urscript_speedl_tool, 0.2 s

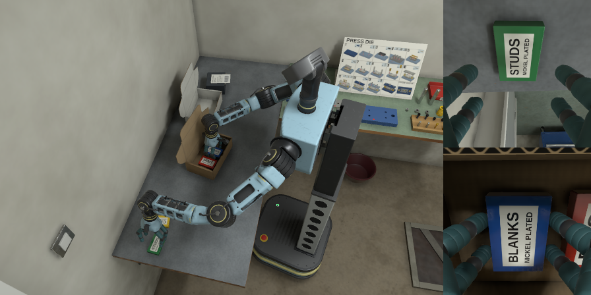R -129 1444 1086, 0 100 0, -42 0 -91, 53, tips 19 -33 131, 19 36 131, -19 36 131, -19 -34 131. L -378 1392 588, -9 95 -30, 96 0 -29, 72, tips 19 43 131, 19 -45 131, -19 -44 131, -19 44 131. Base. Camera 1462, -5 79 61, 100 6 0

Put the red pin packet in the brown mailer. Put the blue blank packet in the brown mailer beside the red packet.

speedl(in_tool([-0.001, 0.003, -0.097, 0.00, 0.00, 0.00]), a=5) # right
rq_move(96) # right
set_thumb([0.000, -0.040, 0.000]) # right
set_index([0.000, 0.033, 0.000]) # right
set_middle([0.000, 0.033, 0.000]) # right
set_ring([0.000, -0.035, 0.000]) # right
speedl(in_tool([-0.001, 0.000, 0.131, 0.00, 0.00, 0.00]), a=5) # left
rq_move(139) # left
set_thumb([0.000, -0.035, 0.000]) # left
set_index([0.000, 0.033, 0.000]) # left
set_middle([0.000, 0.039, 0.000]) # left
set_ring([0.000, -0.037, 0.000]) # left
set_base([0.000, 0.000, 0.00])
